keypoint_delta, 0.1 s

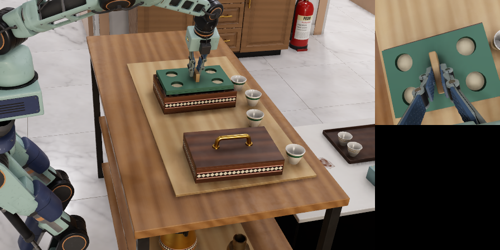R 60 773 1569, -10 93 35, 96 0 26, 13. Base. Camera 897, 2 54 84, 100 -4 0

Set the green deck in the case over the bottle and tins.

R500507500513500504487500496
